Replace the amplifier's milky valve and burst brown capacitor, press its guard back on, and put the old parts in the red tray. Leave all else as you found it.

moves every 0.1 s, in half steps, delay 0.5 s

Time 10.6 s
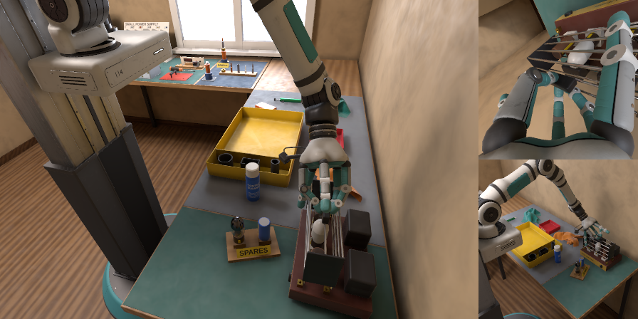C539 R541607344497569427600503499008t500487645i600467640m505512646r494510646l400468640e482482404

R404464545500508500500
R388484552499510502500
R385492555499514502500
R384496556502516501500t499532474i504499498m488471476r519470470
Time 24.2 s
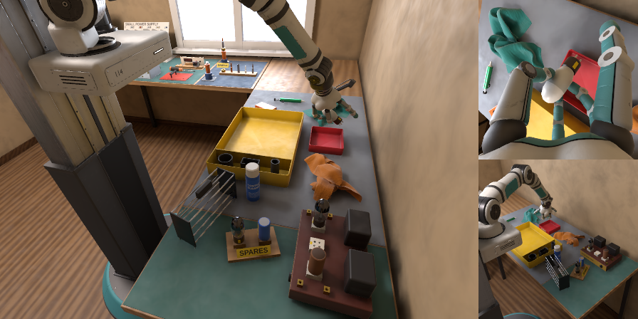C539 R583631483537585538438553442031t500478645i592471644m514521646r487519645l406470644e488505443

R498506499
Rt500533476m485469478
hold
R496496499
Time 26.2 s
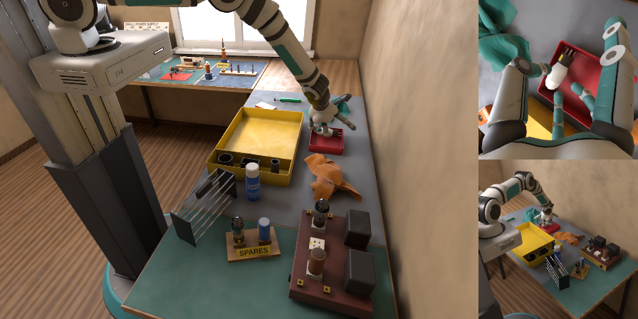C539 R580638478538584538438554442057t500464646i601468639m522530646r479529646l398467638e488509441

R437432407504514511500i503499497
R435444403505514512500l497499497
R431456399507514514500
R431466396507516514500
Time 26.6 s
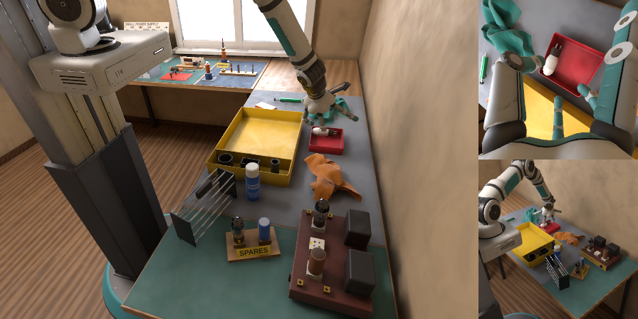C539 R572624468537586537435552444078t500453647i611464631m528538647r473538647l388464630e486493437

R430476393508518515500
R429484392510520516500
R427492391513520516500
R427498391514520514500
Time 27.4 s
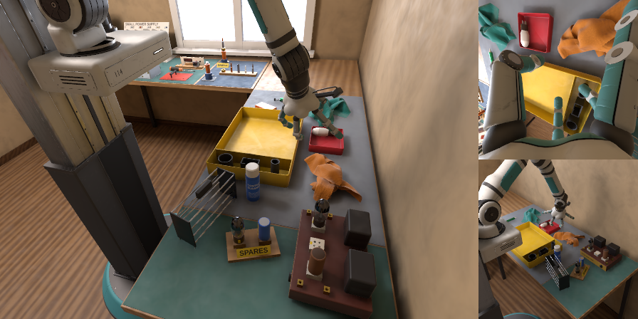C539 R542606422529588538414542469080t500452647i612464630m528539647r472539647l388464630e472463409

R430510393522518514500
R430518393522516514500
R432526395522514514500
R432530398521510515500
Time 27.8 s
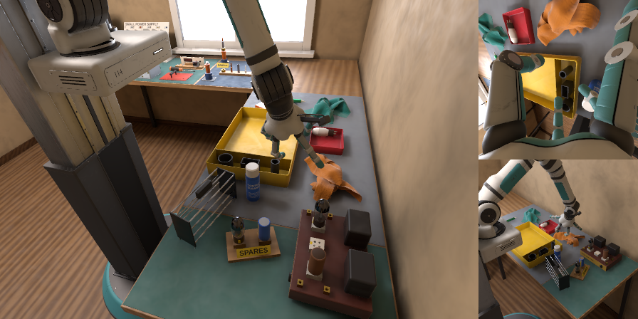C539 R527606399527585545407535488080t500452647i612464630m528539647r472539647l388464630e466463392

R434538402520504517500
R439542406517498517500
R446546415513494519500
R453544426510492519500
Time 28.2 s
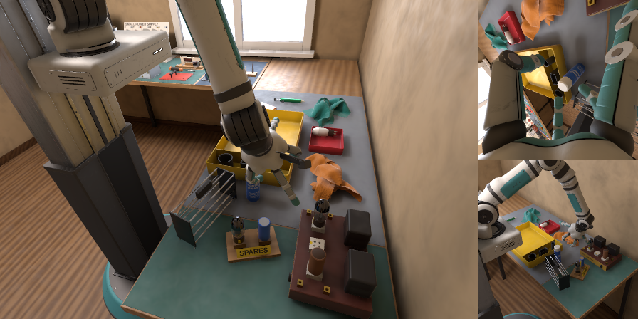C539 R514609378525580555404527504080t500452647i612464630m528539647r472539647l388464630e461468378

R461540441507490519500
R469532456503488518500
R483518477
R494506495
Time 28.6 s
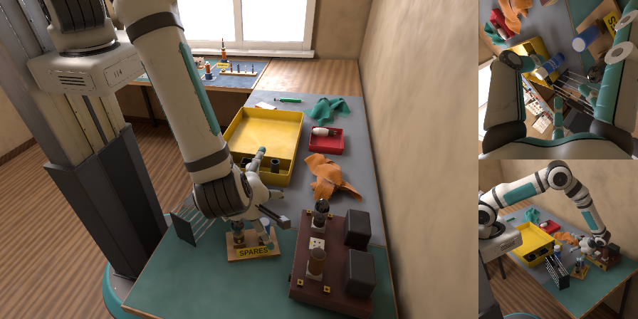C539 R500617357516574566401514509080t500452647i612464630m528539647r472539647l388464630e455483360

hold
hold
hold
hold
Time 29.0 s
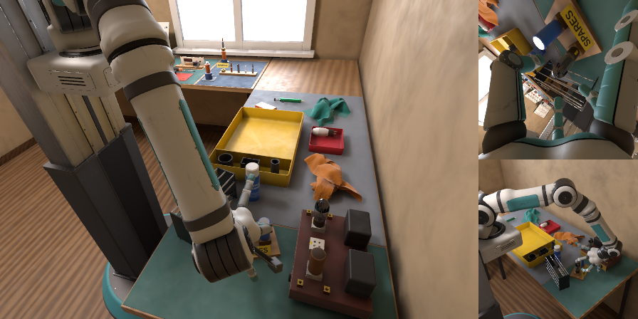C539 R491626344501572570400500502080t500452647i612464630m528539647r472539647l388464630e453502353

R500498503
R502498504
R502498504
hold
hold
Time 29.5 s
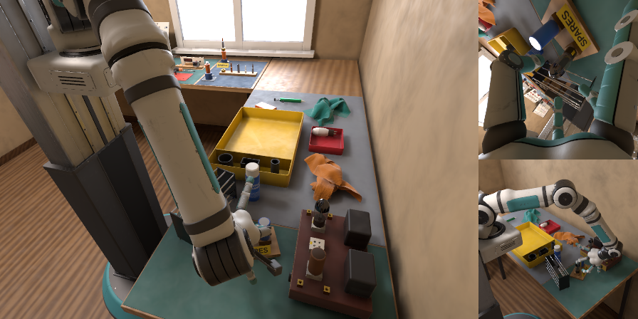C539 R491626344501572570400500502080t500452647i612464630m528539647r472539647l388464630e453501353

R497512513t500502500i501500499m499499500r501499500l499500499
R495526525t500505500m497496500r503496500
R497532529t500505500
R496528526t500505500m497496500r503496500
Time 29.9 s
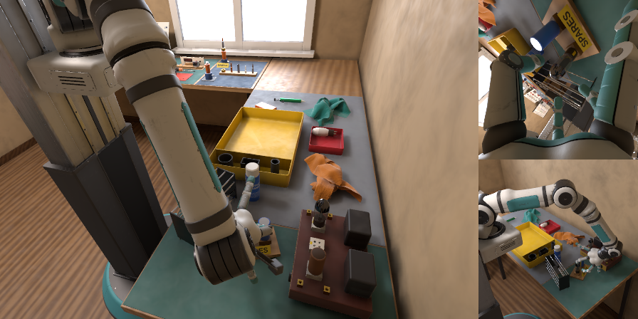C539 R492626345501572569400500502080t500452647i612464630m528539647r472539647l388464630e453501353

R497526521t500505500i502499498m497496500r503496500l498499498
R499522520t500505500m497496500r503496500
R499518517t500505500m497496500r503496500
R498514514t500505500m497496500r503496500
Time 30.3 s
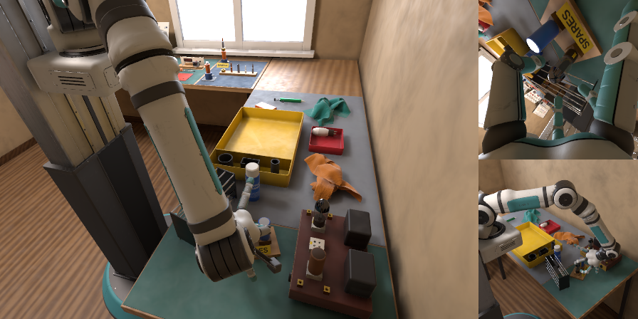C539 R491631349501572570400500502073t500456647i611464631m526536647r474536647l389464631e454504353

R499508510t500505500m497496500r503496500
R498504506t500505500m497496500r503496500
R497502503t500505500m497496500r503496500
Rt500505500m497496500r503496500
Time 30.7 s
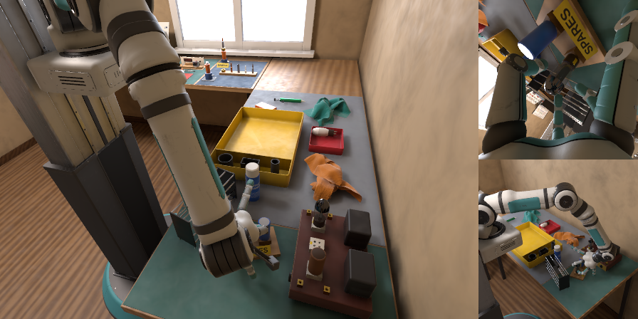C539 R491636352501572570400500502063t500461647i611464631m523532647r477532647l389464631e455506354

Rt500505500m497496500r503496500
Rt500505500m497496500r503496500
Rt500505500m497496500r503496500
Rt500505500m497496500r503495500
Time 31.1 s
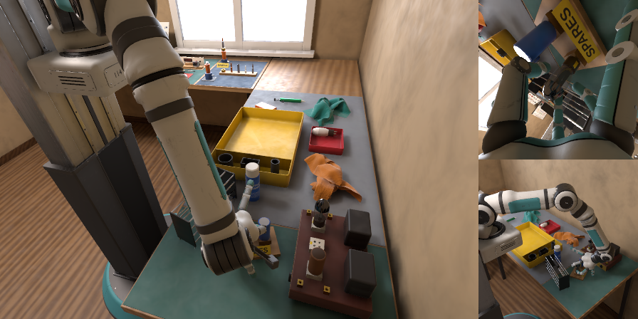C539 R491638354501572570400500502050t500468647i612464630m520527647r480527647l388464630e456507354

Rt500505500m497495500r503495500
Rt500501500m498498500r500499500
Rt500514492i499500500m492489493r508489493l501500500
Rt500528482i497501503m485479485r516479485l503501503
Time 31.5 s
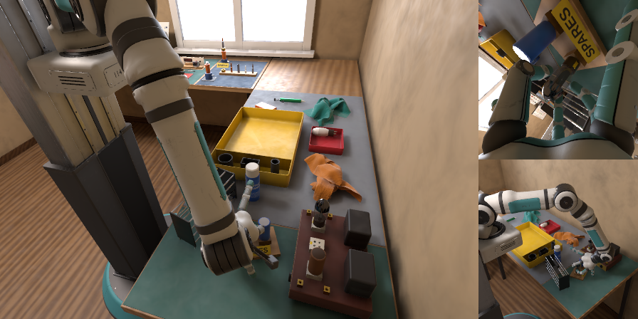C539 R491638354501572569400500502039t500474647i612464630m517523647r484523647l388464630e456507354

Rt500536472i494502505m480472477r521472477l506502505
Ri494502505r519473478l506502505
Ri494502505r518473479l506502505
Rt500534475i494502505l506502505
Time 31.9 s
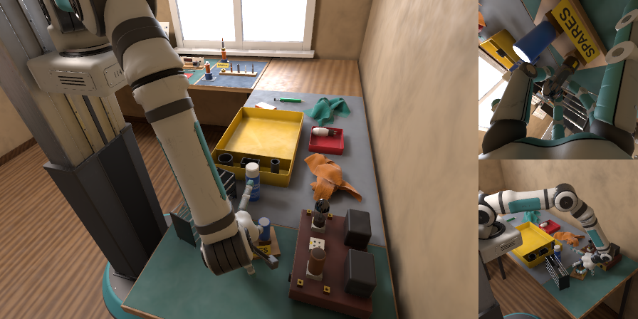C539 R491638354501572569400500502034t500476647i611464630m515521647r485521647l389464631e456507354

R499494502r518472479
R499482502
R499466502
R502446501
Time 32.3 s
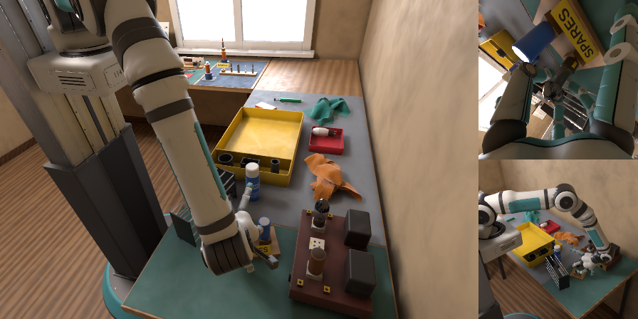C539 R491638354501572569400500502031t500479645i604466637m514520646r487520646l396466637e456507354

R506430500
R525422495500506497500
R543424492502516491500
R546448492506538487500
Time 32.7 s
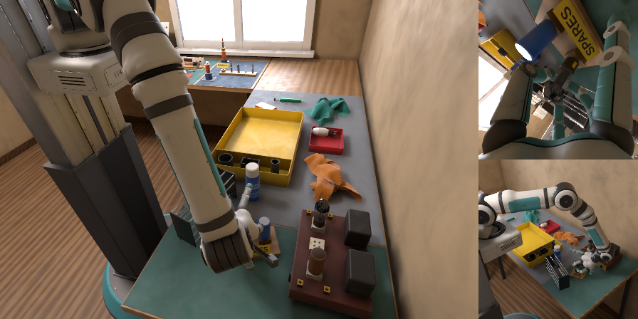C539 R491635354501572569400500502030t500479645i600467640m514520646r487520646l400467640e456504354

R542476491510560482500
R533494492511570483500
R529498493512572489500
R529500496511574493500
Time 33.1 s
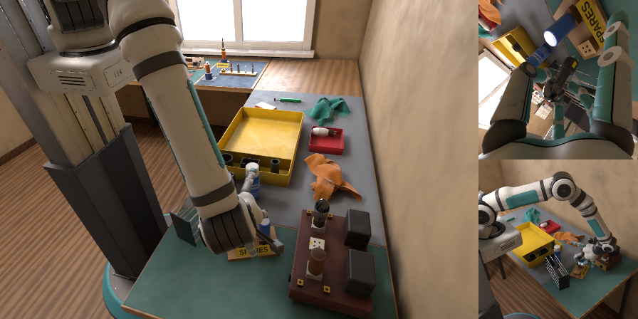C539 R495621353505572569400502506030t500479645i600467640m514520646r487520646l400467640e455494356

R531502498510574498500m482471478r517472479
R530502499507574504500
R530502499505572510500
R531500498502568513500
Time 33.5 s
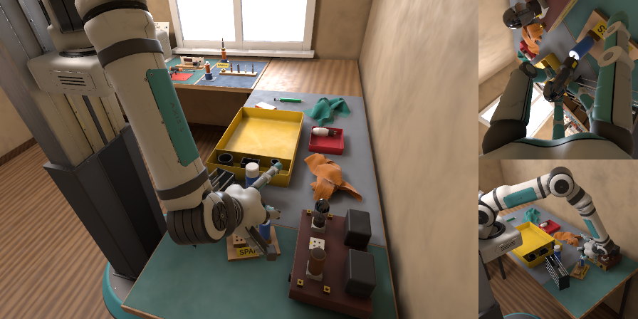C539 R506616351547564561416510553030t500479645i600467640m514520646r487520646l400467640e449487354

R533500499501564514500
R534500500500560516500
R535498499500556516500
R539498497500556516500
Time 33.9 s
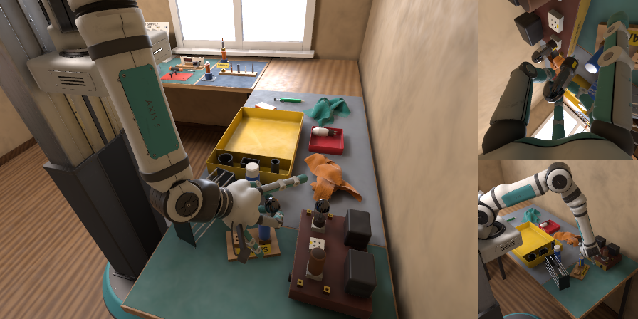C539 R514616349571563531457505590030t500479645i600467640m514520646r487520646l400467640e449481357

R546500495501554514500
R552502494502550510500
R563510491503540505500
R564522489504528501500
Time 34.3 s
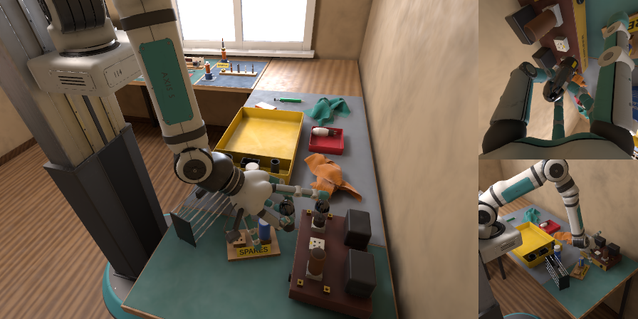C539 R522616347571571499500502600030t500479645i600467640m514520646r487520646l400467640e457474368

R543528492501514498500
R515526497t500533476r516471479
R501514498
R498502499500500500500
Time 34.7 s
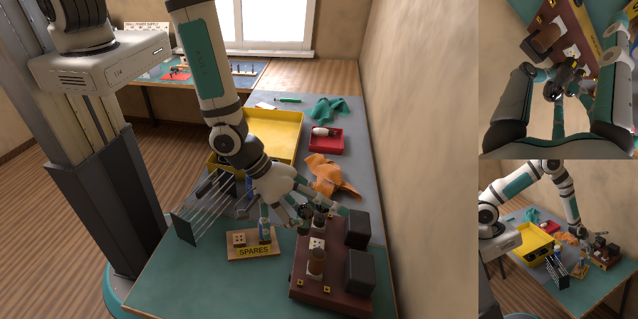C539 R531617345561576478533501594030t500479645i600467640m514520646r487520646l400467640e464473377

hold
hold
hold
hold
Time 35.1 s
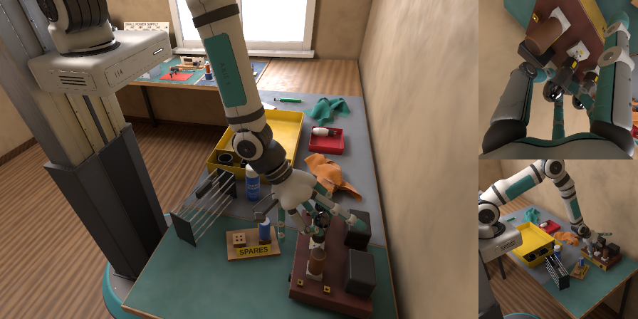C539 R539623344559576473542500591030t500479645i600467640m514520646r487520646l400467640e471480380

R497498497
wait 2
R497498500
R497502500501504498500
R497504500503508500500
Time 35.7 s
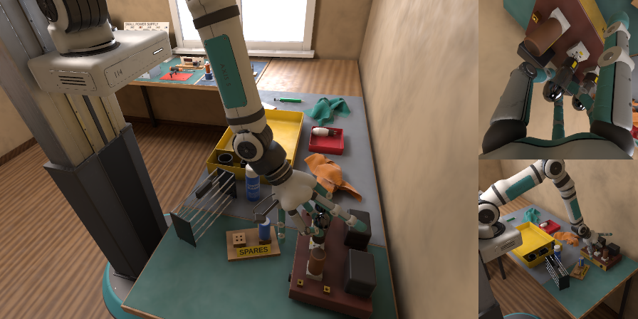C539 R539623344559576473542500591030t500479645i600467640m514520646r487520646l400467640e471481380

R499504502
R500504500m482471477
R497508500
R497510500
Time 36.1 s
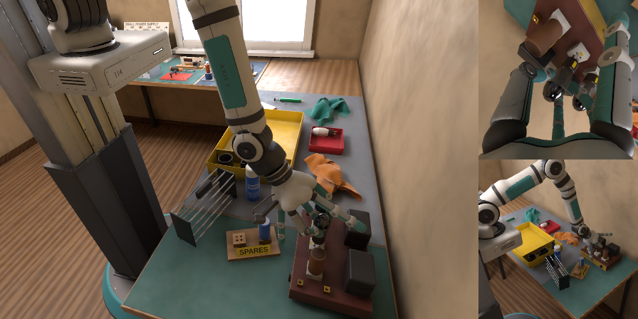C539 R539624343559576473543500590030t500479645i600467640m514520646r487520646l400467640e471481380

R497510500
R497510500
hold
hold
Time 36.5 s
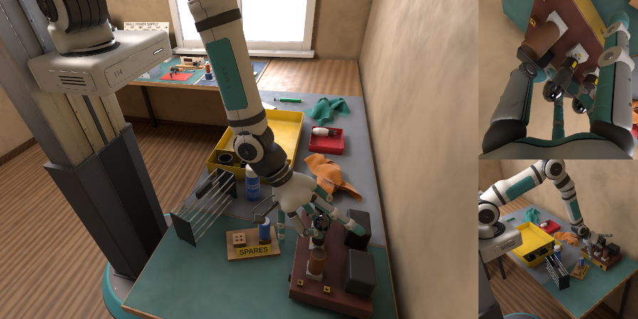C539 R539625343558577472545499589030t500478645i600467640m514520646r487520646l400467640e471482380

hold
hold
R497510500
R497518500
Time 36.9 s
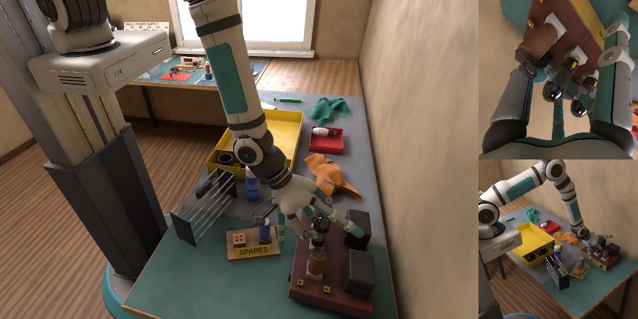C539 R539627343558577472545499589030t500478645i600467640m514520646r486520646l400467640e472484380

R496522502
R496526502502502501500
R496528502t500534474m482473479r520473478
R497524500
R497526500
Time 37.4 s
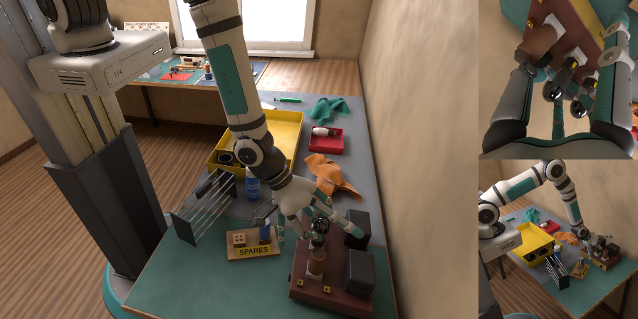C539 R540628343558576472544499590030t500478645i600467640m513520646r486519646l400467640e472485380

hold
hold
R497514500
R497502500
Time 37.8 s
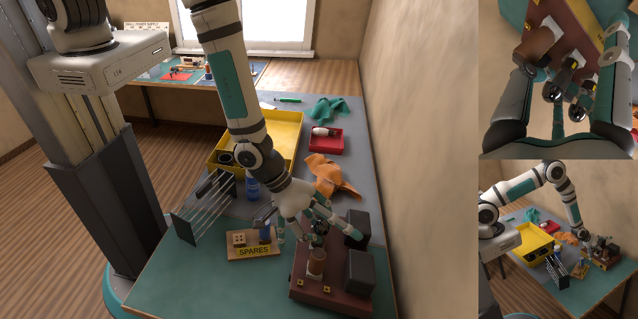C539 R539629343558576472545499589030t500479645i600467640m513520645r486520646l400467640e473486379

R497498500
R497494500
hold
hold
hold
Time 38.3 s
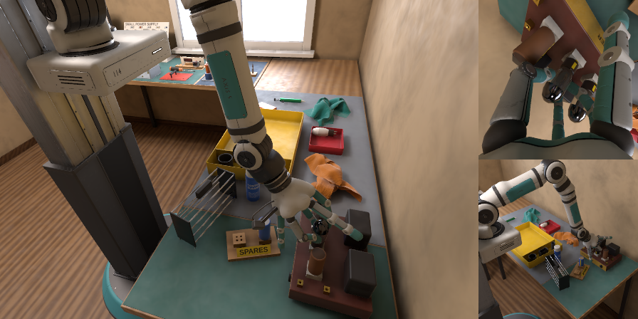C539 R539629343558576472545499589030t500479645i600467640m513521645r486520646l400467640e473486379

R497498500t500519489m489485491r510485491
R497500500t500499500m499500500r500499500
R497502500m500501500r499500500
hold
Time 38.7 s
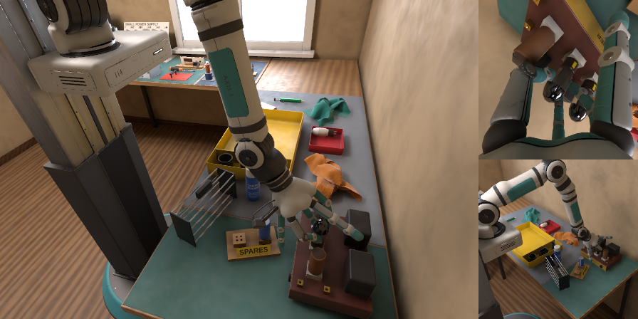C539 R539629343557577472545499589030t500479645i600467640m514520646r487520646l400467640e472485380

Rt500500499m500500499r500500499
R497498500m501500500r500501500
R489484504t500496500i501500499m504504500r498504500l499500499
R478468507t500489501i507498495m507508501r494508500l493498495
R466450506t500485501i510497492m508510500r491511499
R460442498t500486501m508510500r491511499l491497493
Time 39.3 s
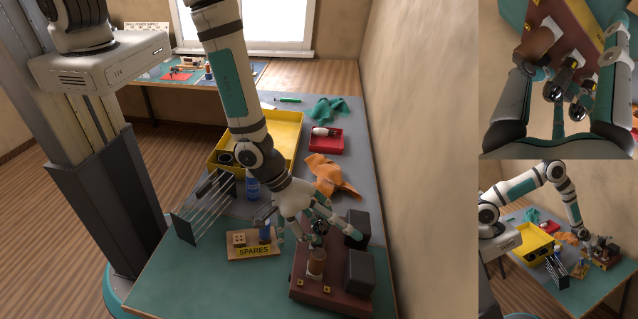C539 R539629343558577472545499589035t500476645i600467640m514522646r485522646l400467640e473485380

R459458468497498495500t500488501i507498494m507509500r492509500l493498494
R461484441493496489500i505498496l494498495
R468500439493496489500l496499496
R478504452494496492500t500498500l497499497
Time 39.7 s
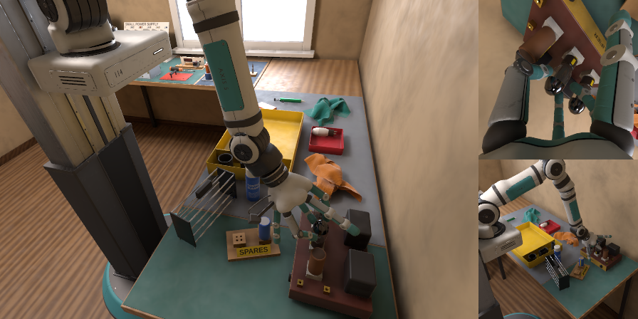C539 R535623344557577472545499589052t500466646i605466636m520528646r481529646l396466637e470479380

R488502477i501500499
R495498493
Ri502499498
hold
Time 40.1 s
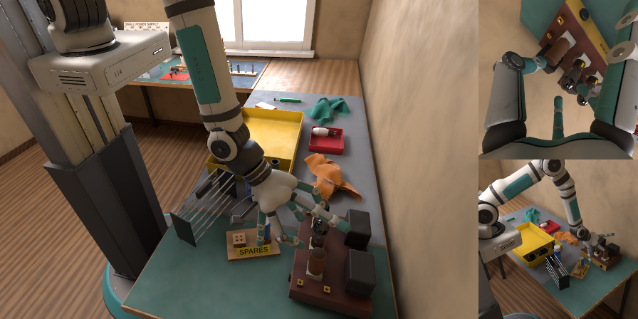C539 R528618336562573471544499590074t500455647i612464630m526536646r473537646l389464631e464475376

R500500500t500502500i502499498m500499500r500499500
R510512498t500505500m498496500r502497500
R519526493
R521532491t500505500m497497500r503497500
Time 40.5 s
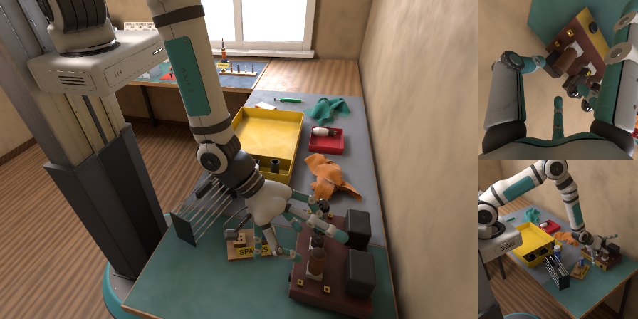C539 R526618331564571470542500591076t500454647i611464631m527537646r473537646l387464629e462477371

R521530491t500505500m497497500r502497500
R518526491500500497500t500505500m497497500r502497500
R515522495t500505500m498497500r502497500
R511516496t500505500m498497500r502497500
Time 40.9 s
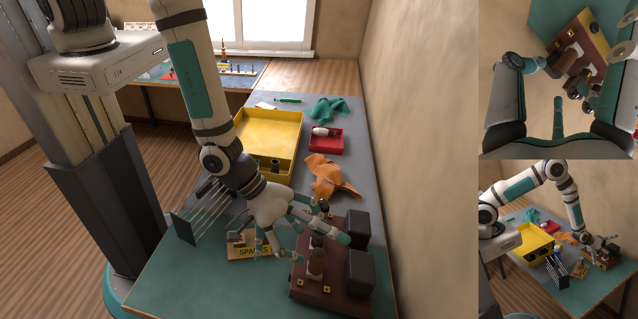C539 R528620331564571470542500591071t500457647i613463629m526535646r474536646l387464629e462478371

R508512497t500505500m498497500r502497500
R505508497t500505500m498497500r502497500
R504504498t500505500m498497500r502497500
Rt500505500m498497500r502497500
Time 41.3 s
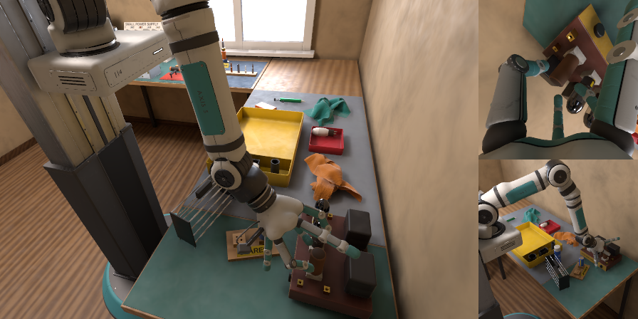C539 R532627328564570470542500591061t500463647i613463629m523532646r476533646l387464629e465486370

Rt500505500m498497500r502497500
Rt500505500m498497500r502497500
Rt500505500m498497500r502497500
R497500500t500505500m498497500r502497500
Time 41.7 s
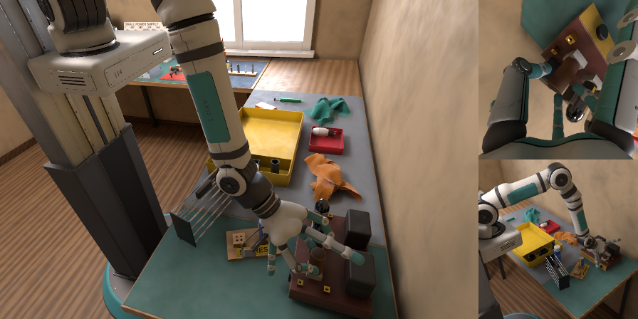C539 R535630328565570470542500591051t500470647i613463629m520528646r479529646l387464629e467490369

Rt500505500m498497500r502497500
Rt500499500m498497501r502497501
R499498502t500499500m498497501r502497501
Rm497496500r503497500
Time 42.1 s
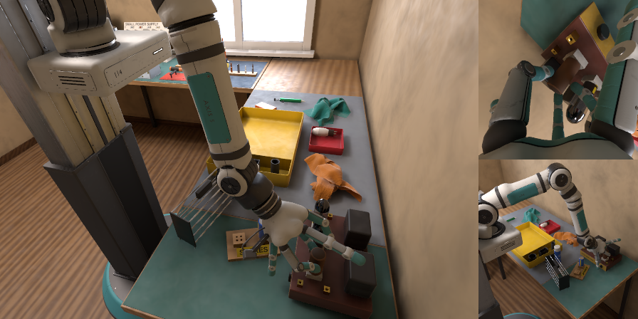C539 R535630328565570470542500591043t500475647i613463629m518525646r481526646l387464629e467490369

Rm500499500r503496500
Rr503496500
Rr503496500
Rt500502499m498498499r501499499
Rt500514493i499501501m491489494r507491494l502501502
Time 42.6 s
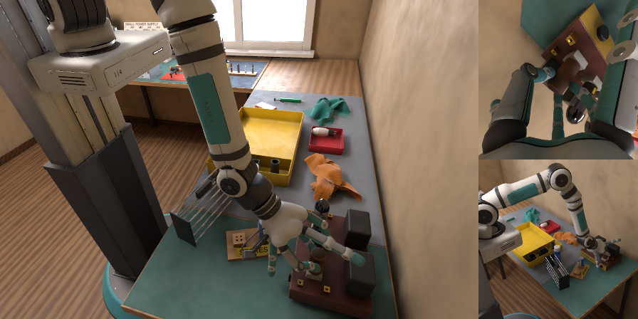C539 R535630327565570470542500591036t500477647i613463629m516522647r483523647l387464629e467490369

Rt500524486i496502504m486481488r512483488l506502505
Rt500527482i493502506m485478485r514480485
Rt500526483i494502505r514480486l506502505
R499494502i494502505l506502505
R499486502i494502505l506502505
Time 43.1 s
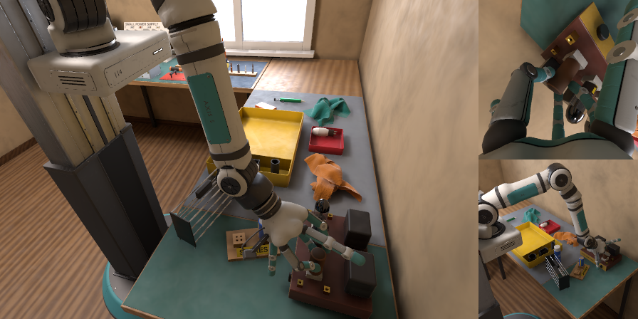C539 R535630328565570470542500591031t500478646i612463630m515520647r487519647l388464630e467490369

R497474500t500527482i494502505m485477484r513479485l506502504
R498464499t500530479i494502504m483475482r514477483l506502504
R500454500t500533475i497501502m481473478r516474480l507502504
R496448505m482473479l507502504
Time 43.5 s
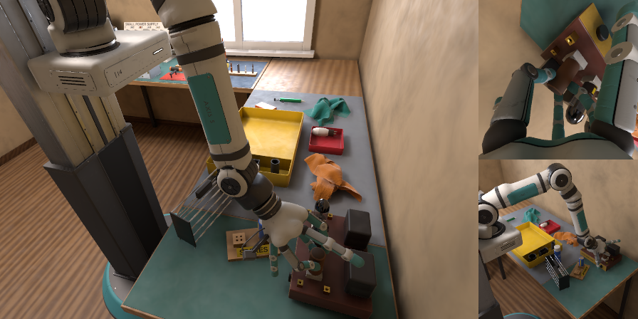C539 R535630328564570470543500591028t500480646i606465635m514520646r488518646l394466635e467490369

R499436510t500528481i497501502m485476483r513478485l507502504
R508418531499496502500t500529480m484475482r514477484l506502503
R516408553499492502500t500532476m482472479r516474481
R525420579497486503500t500534474m481471477r516473479l503501501
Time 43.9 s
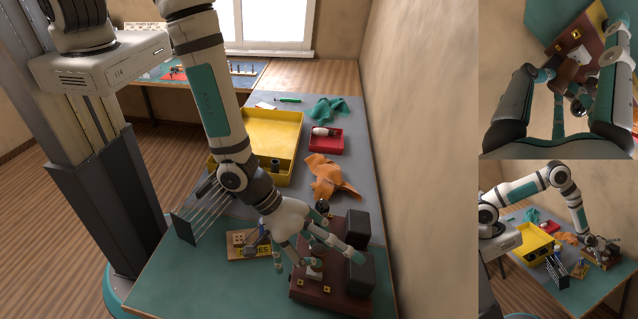C539 R535624327565570470543500590027t500480645i599468641m514520646r488518645l402468640e466485370

R531440600499480504500
R534460611498474506500
R535470614495470506500
R536478615495468506500
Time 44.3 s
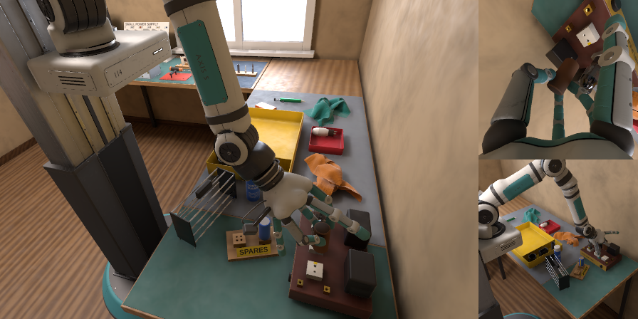C539 R536610332565570471541501591027t500480645i597469642m514520646r488518645l409470644e463475374

R535482616492466506500
R536488615490464505500
R536492615490462505500
R536494615489460504500t500532476m483472478r515474481l501500500
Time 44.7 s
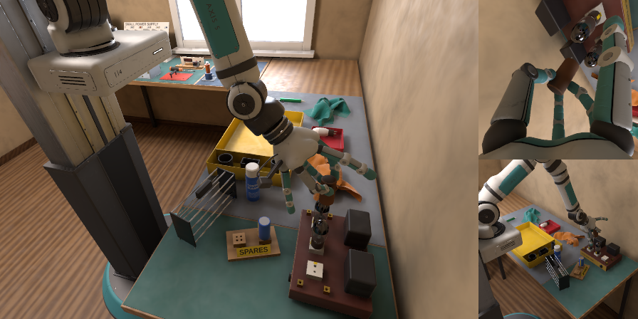C539 R544597357566573481522505597027t500480645i596469642m514520646r488518645l411471645e463460390

R535496616487458502500
R535498616485456503500t500529480m484474481r513476484
R536498615482454500500
R536502615481452497500
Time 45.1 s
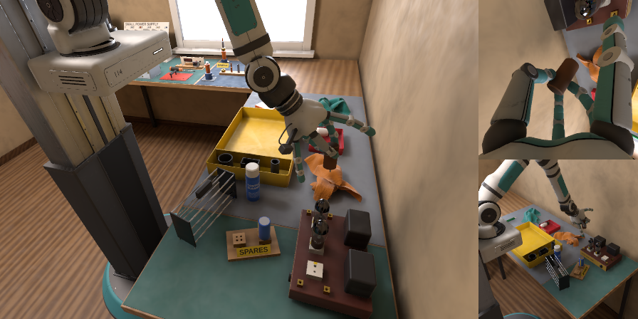C539 R551595380566575492499511599027t500480645i596469642m514520646r488518645l411471645e465458399

R533506615481452497500t500526483m486476484r511479486l500500501
R535512614480452496500t500529479m485474481r513476483
R533522612477450493500t500532476m483471478r514474481
R533534609475448492500t500529480m485474481r513476484
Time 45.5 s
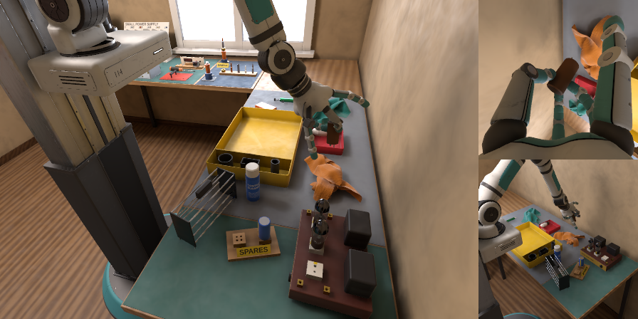C539 R561595409565576506464524590027t500480645i596469642m514520646r488518645l412471645e469459413

R533542607475446492500t500532476m483471478r514474481
R532552601474446491500t500533475m482470477r515473480l500500499
R530560597472446489500
R527568591472446487500l499500499
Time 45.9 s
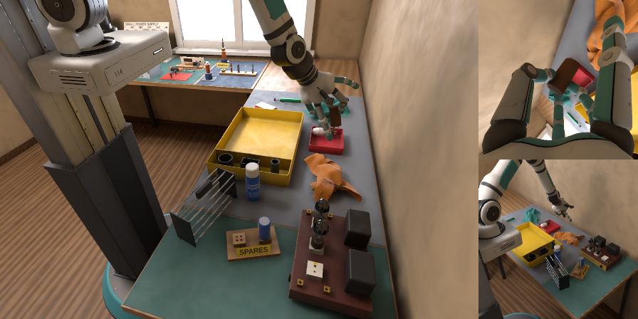C539 R569598435562576517435539566027t500480645i596469642m514519646r488518645l411471646e475465424

R525570582473448485500
R519560564478456486500
R514546546483466489500
R506524524491482492500
